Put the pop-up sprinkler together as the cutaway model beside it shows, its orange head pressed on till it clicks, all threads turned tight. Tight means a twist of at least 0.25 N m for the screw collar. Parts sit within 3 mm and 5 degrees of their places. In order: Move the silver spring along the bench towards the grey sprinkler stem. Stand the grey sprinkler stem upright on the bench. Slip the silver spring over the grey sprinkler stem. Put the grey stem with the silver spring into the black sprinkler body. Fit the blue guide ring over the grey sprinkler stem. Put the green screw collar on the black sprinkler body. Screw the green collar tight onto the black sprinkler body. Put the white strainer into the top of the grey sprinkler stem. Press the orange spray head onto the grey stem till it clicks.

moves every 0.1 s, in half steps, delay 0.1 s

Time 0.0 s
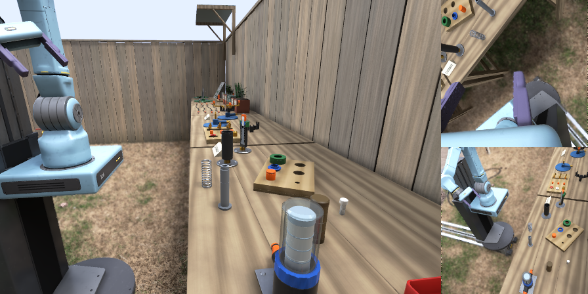C517 R410501371565576493458528413072e366428447

hold
R512506504499498502500
R530514511497496501496
R553526519496492503500
R574536527495488506497
R588544530492484507500
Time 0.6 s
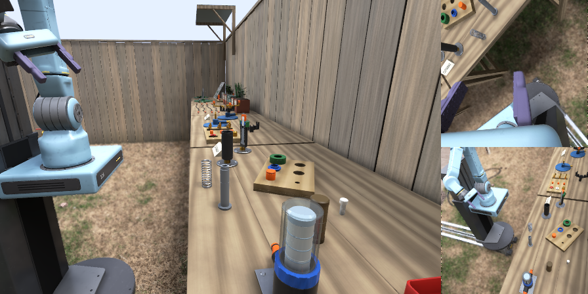C517 R418505374564577494462525411066e367428447

R591544533492484507497
R589544532493486505500
R591544533493486505497
R592544532493484505500
R592544532493484505497
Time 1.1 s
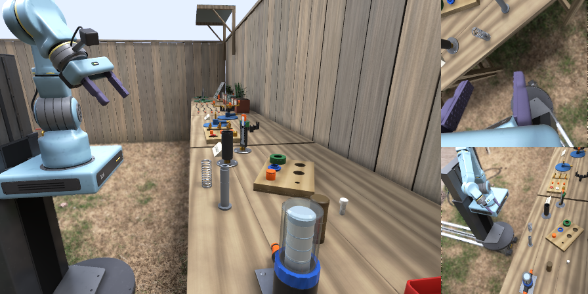C517 R443517382559581498474516405059e372429438

R592544532493484505500
R591544533490484506497
R592544532490486506500
R592544532493486505497e564524454
R590544531493484505500
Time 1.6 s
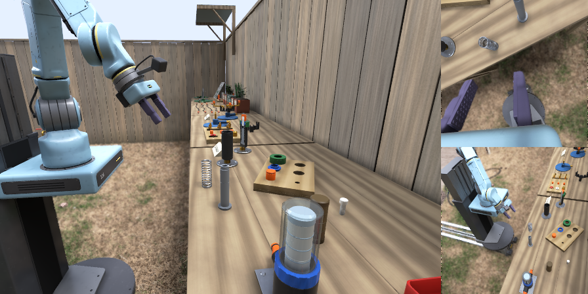C517 R468530391554584499487508401051e386433426

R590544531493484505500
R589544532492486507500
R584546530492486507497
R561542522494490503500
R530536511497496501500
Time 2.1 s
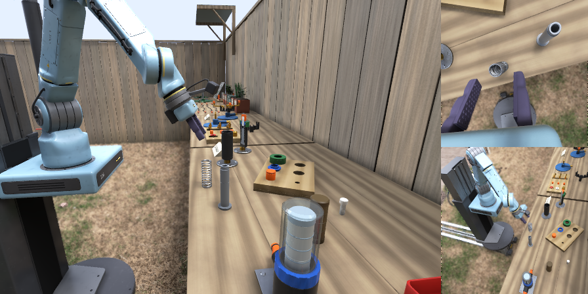C517 R491542399549587501501501400047e408442421

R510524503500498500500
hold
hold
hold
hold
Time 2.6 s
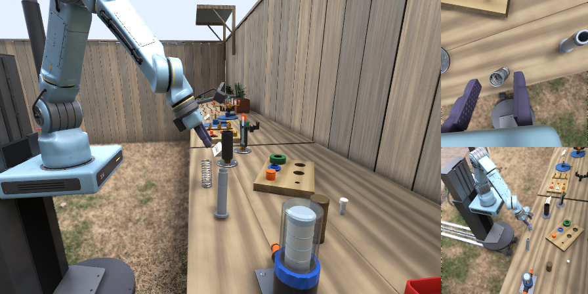C517 R494546400549587501502500400047e413445419

hold
hold
R497518514500500500494
R492534528
R493542530
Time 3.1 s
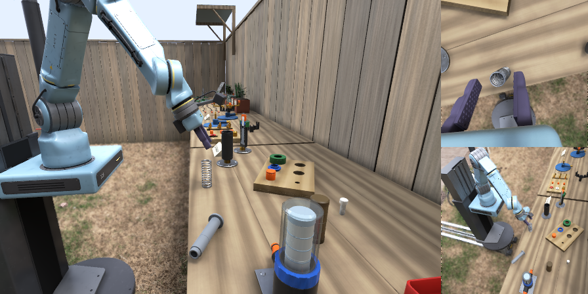C517 R493549402549587501502500400043e414446419

R494540524
R496540516
R497538510
R497532505
R500526504
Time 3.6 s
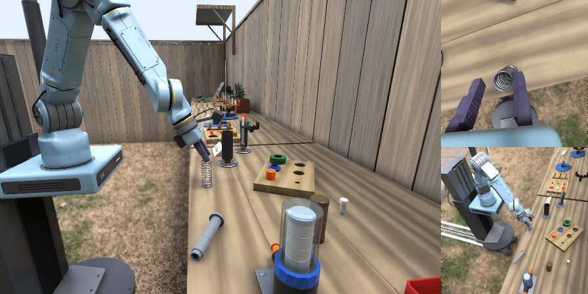C517 R492559407549587501502500400041e418450414

R500522504
R501520503
hold
R499504502
hold
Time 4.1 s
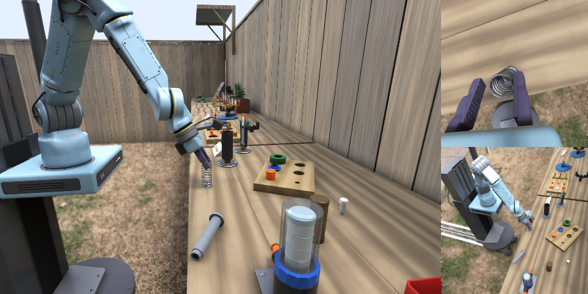C517 R492564408549587501502500400041e420453410

R500500500500500500485
hold
hold
hold
R500500500500500500492
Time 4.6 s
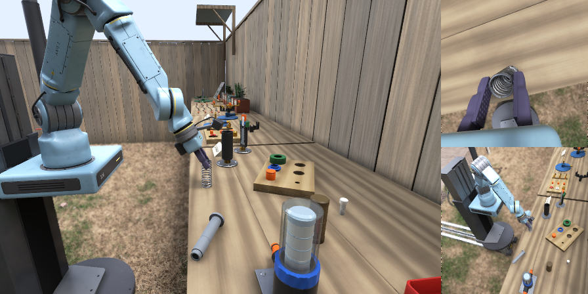C517 R492564408549587501502500400030e420453410

hold
hold
R500478500500500500504
R500452496
R504426484500502500500
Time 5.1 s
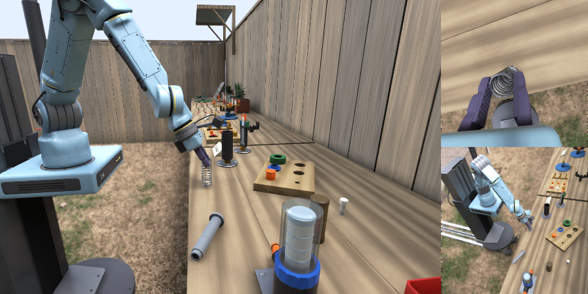C517 R492559407549587501502500400029e418450414

R508414468500504500500e469462551
R511412447500508500500e472472537
R513422428500510500500
R518436413500512500500
R519446406498512499500
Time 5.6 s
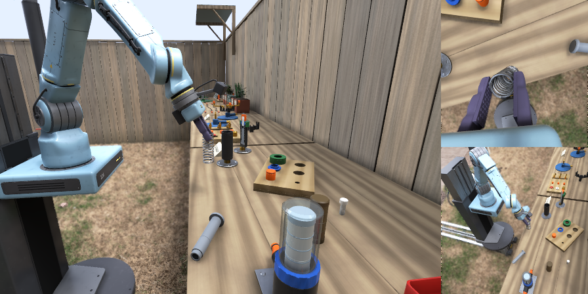C517 R495539394549587498496501400029e412444422

R520456409498512499500
R518466417500510500500
R511490443500506500500
R506510471500504500500
R502512492
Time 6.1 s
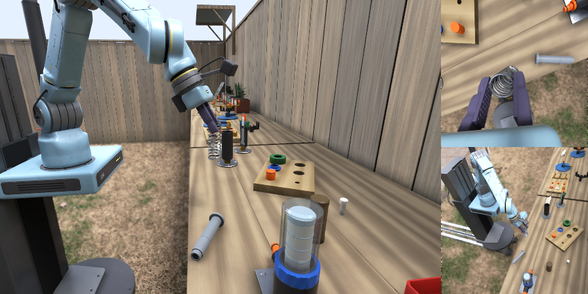C517 R499532374549587494487500401029e415447418

hold
hold
hold
R501518507500490500500
R500538513500478500500
R500552518500472500500
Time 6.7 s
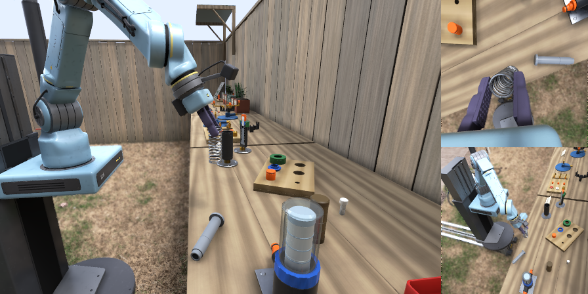C517 R499534374549587495490500401029e416448416

R498556521500468500500e501522451
R498560521500466500500e501526446
R496562521500466500500e504532448
R498560521500466500500
R498558521500468500500
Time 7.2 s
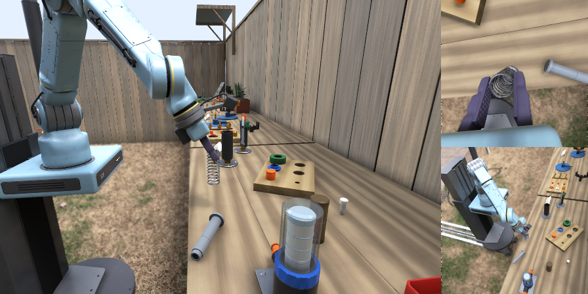C517 R499550379548587509519500402029e417455403

R499556515500476500500
R499550511500486500500
R498534504500494500500
R499520502
R500510500
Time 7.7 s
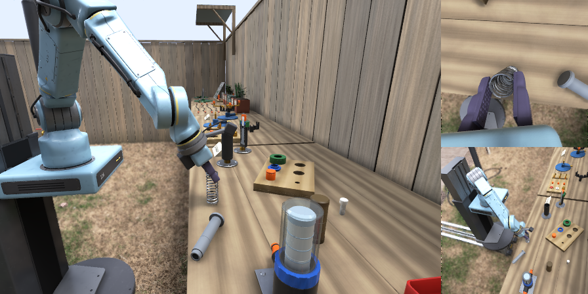C517 R498563383546587518538500407029e419463395

hold
hold
R500500500
hold
hold
hold
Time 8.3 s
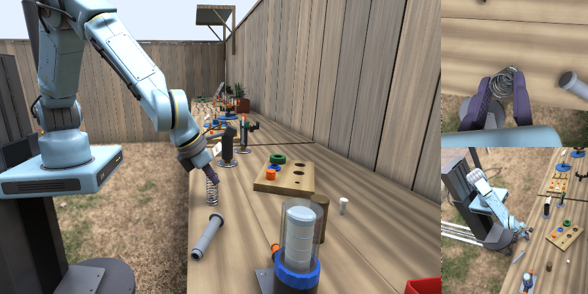C517 R498564383546587518538500407029e420463394

R500500500500500500512
hold
hold
R501500498
hold
R501500498
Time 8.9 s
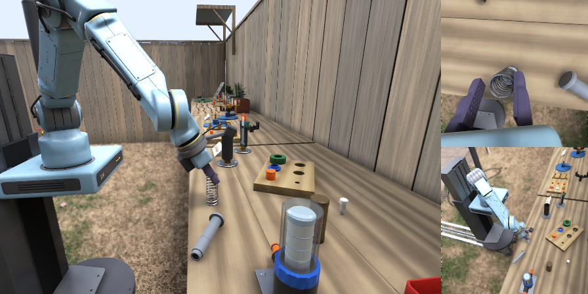C517 R498564383546587518538500407041e420463394

R501500498
hold
hold
R500478500
R500460496502496501500
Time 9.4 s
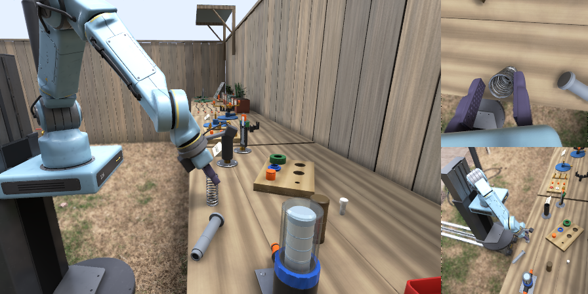C517 R498564383546587518538500407041e420464394

R499464479503486499500
R500482457504476497497
R495500444504468497500
R495510439504464497500
R498518438505464496500
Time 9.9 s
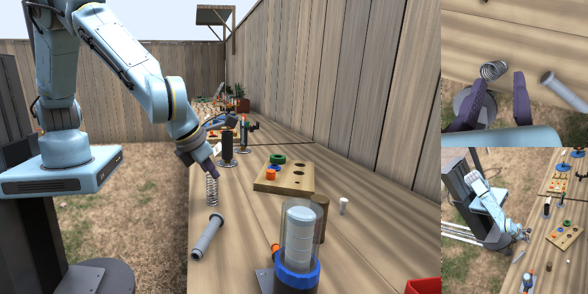C517 R498557375543586527553501415038e417465389

R496518437505464496500
R496516437505464496500
R496516437505464496500
R495518439505464496500
R496518442505464496497
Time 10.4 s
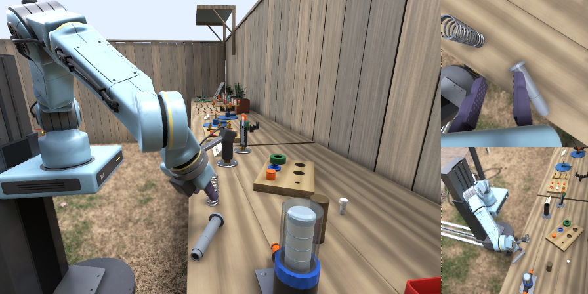C517 R497562357534583545578501438038e419484375

R497516449504468497500
R498514456502474496500
R499514463502478496500
R499522472503484499500
R499526484502490501500
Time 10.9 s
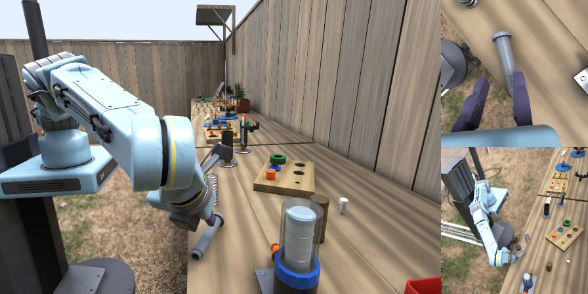C517 R496566344523580555593500462035e426508370

R499518493500496500500
hold
R500500500
hold
R500502500500500500497
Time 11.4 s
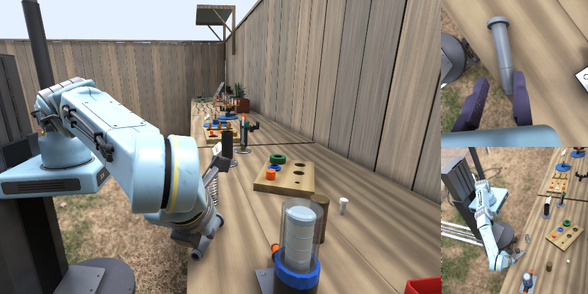C517 R496570341520580557594500467035e429517370

R500516500
R500534500500500500496
R499538502
R495532502
R495518502
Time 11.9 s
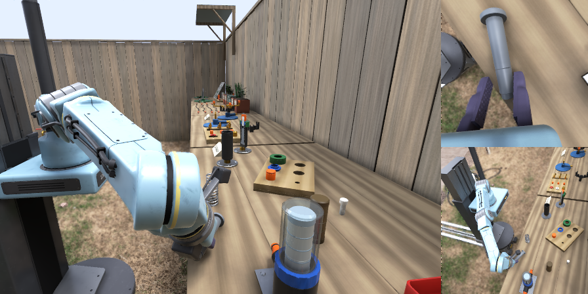C517 R496576342520580557594500467030e429520370

hold
hold
R501500498500500500482
hold
R500500500
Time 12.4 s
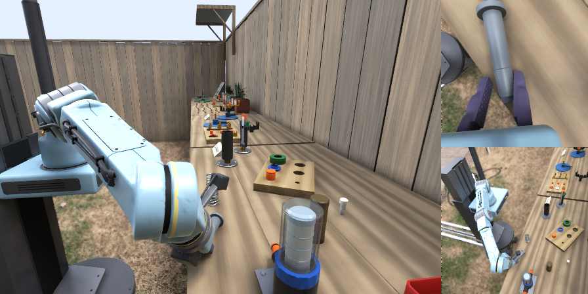C517 R495578342520580557594500467028e428520369

hold
hold
hold
R500500500500500500490
hold
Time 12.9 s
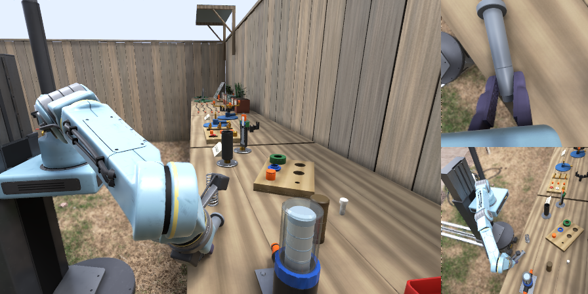C517 R495578342520580557594500467020e428520369

hold
hold
hold
R500480500
R500458500497500501500
R504438502487500503500
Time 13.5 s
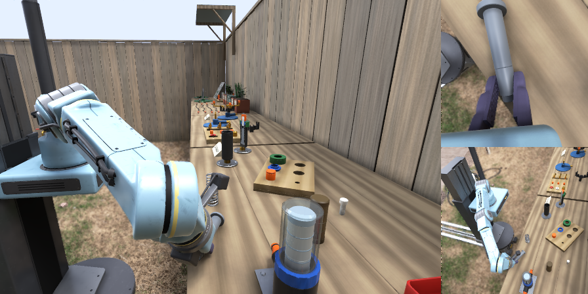C517 R495576342520580557594500467020e428519369

R506432505478500509500
R510436507464500513500e502406530
R513450509457500514500
R515462510453500516500
R514474507451500517500
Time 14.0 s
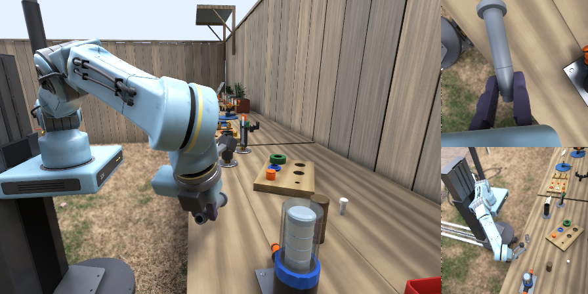C517 R497561343513593535594499467020e429497376

R514484507451500517500
R512488506453500516500
R514488507453498516500
R513488509451498515500
R515486510451500515500
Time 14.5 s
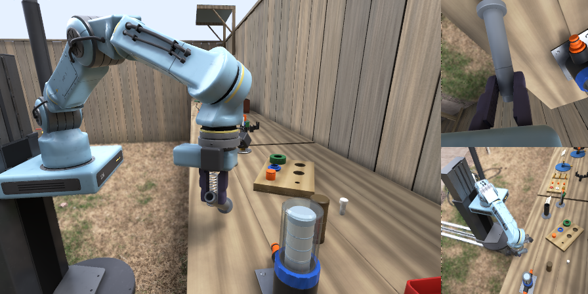C517 R501556345497599490595500468020e436483393

R513486509451500515500
R513486509452500518500
R515484510452500518500
R515486510451500515500
R514488512451500515500e539524565
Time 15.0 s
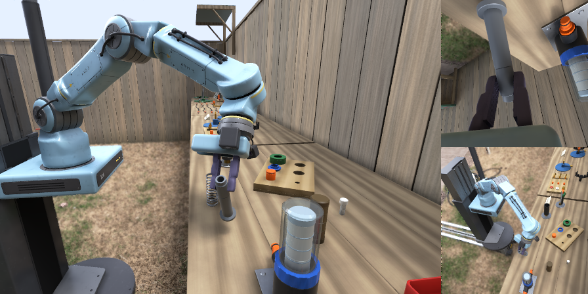C517 R504552347483583448595500469020e447481412

R514498512454500515500e540536557
R512514511461500514500
R508524506475500510500
R503528504488500505500
R500520500
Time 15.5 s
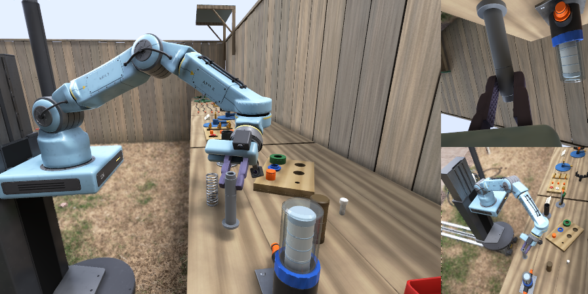C517 R508553350474556421595500469020e457490427

hold
hold
hold
R500508500
R500518500
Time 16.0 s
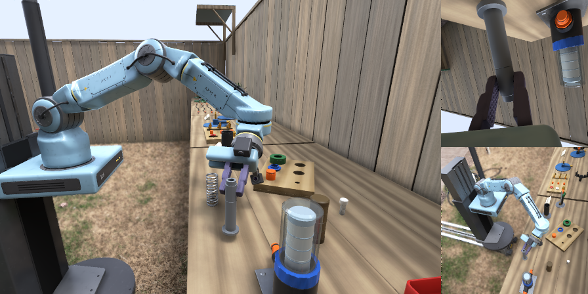C517 R508556350474555421595500469020e458492427

R501518498
R500512500
hold
hold
hold
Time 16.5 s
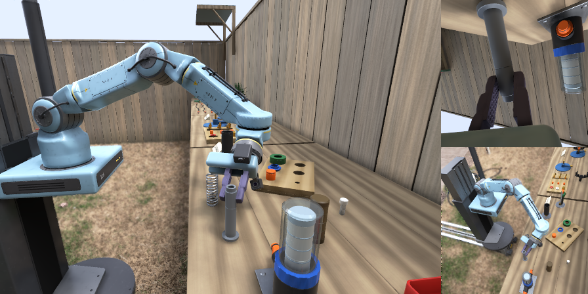C517 R508559350474555421595500469020e458494427

R500502500
R500504500
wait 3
R500502500
hold
R500504500
hold
hold
R501502498500500500513
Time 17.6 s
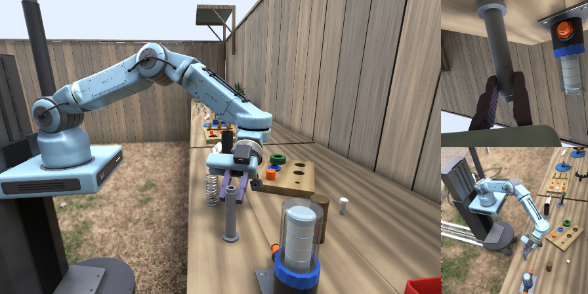C517 R508559350474555420595500469020e458494427

R501500498
R504500497
R505498498
hold
hold
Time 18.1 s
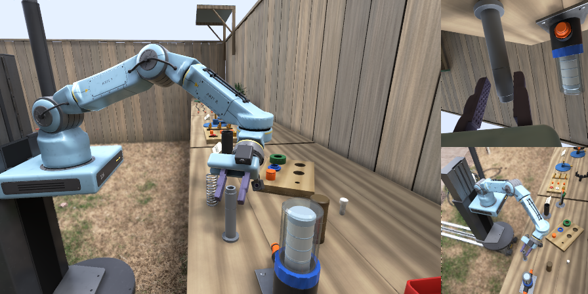C517 R509560350474555420595500469033e459495427

R500500500
hold
R501498503
R504484513
R510468528501502498500
R511458539505506491500
R506460541510512485503
R495476536517520475500
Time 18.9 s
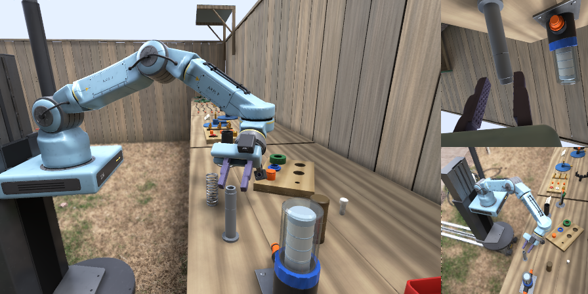C517 R510554355474557422594498467033e458491429

R488496528522526466500
R483504520524528463500
R481504519526528464500
R482504522526528464500
R484504523524528463503e462454469
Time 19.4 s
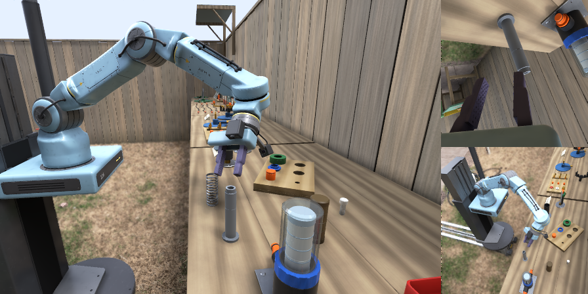C517 R507551363478577441581480444036e451480426

R486504522524530463500e459454470
R485504521526530462500
R485502521526528462500
R485502521526528464503
R486502522526528464500
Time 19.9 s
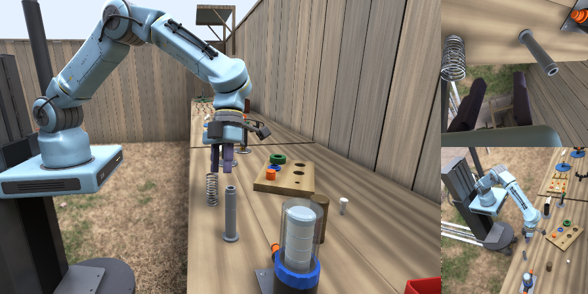C517 R503552369496593464552472420039e440467419

R486502522524528463500
R485498519524528463500
R487500520526528464503
R488500519526528462500
R487498520525528461500
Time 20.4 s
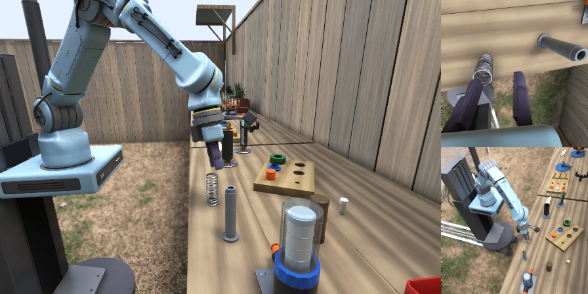C517 R499553375522596484519480404045e428458413

R485500519524526463500
R488504519523526465500
R492514512517518475500
R495522506509510487500
R499516502
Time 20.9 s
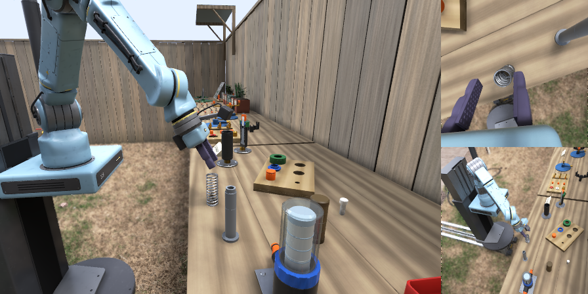C517 R496554380549587494491498400045e416454404

R499506502501500498500
hold
hold
R501512503500500500497
R502524505500500500496
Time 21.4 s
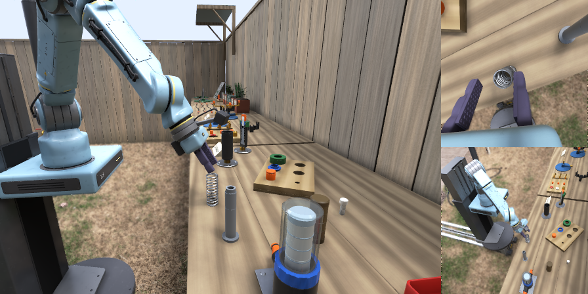C517 R496556380551586494489500401045e415455401

R502530505
R500526504
R500524504
R500520504
hold
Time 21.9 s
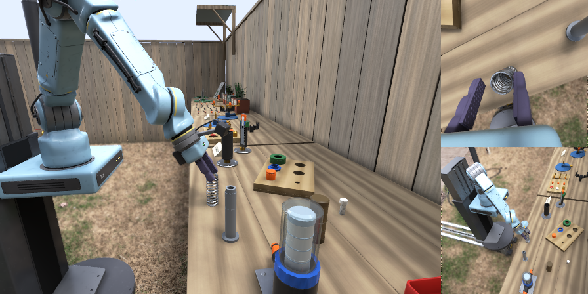C517 R496562382551586494489500401041e418458399

R500504500
hold
R500500500500500500485
hold
hold
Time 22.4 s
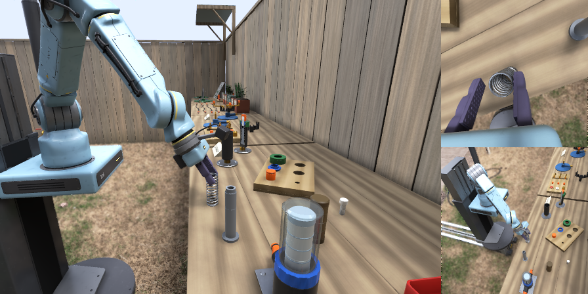C517 R496564382551586494489500401041e419459399

hold
R500500500500500500492
hold
hold
R500500500500500500504
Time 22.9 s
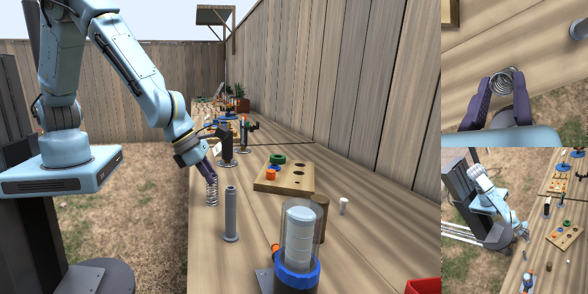C517 R496564382551586494489500401029e418459399

hold
hold
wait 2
R501480498
R502458492
R501438476500502500500
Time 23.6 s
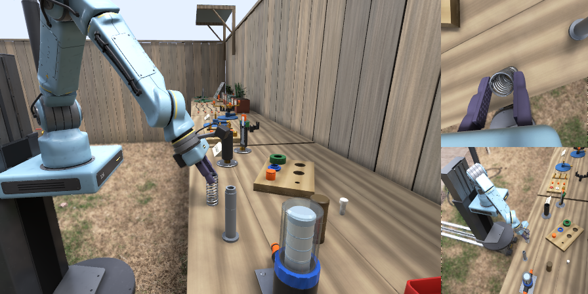C517 R496562382551586495489500401029e418458399

R505430455500506500500e474478511
R506426436500510500500e476486503
R507430425500510500500e484492496
R509432421500510500500e492498494
R510436420500512500500e497502492
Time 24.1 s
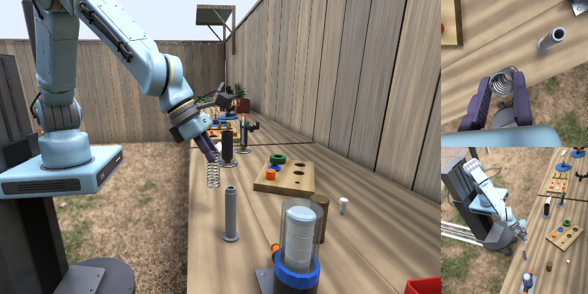C517 R498544369551586492484500401029e412453401

R507442425500512500500e500506491
R506452436500508500500e504510488
R504478457498506499500e506510489
R504506479
R503512495
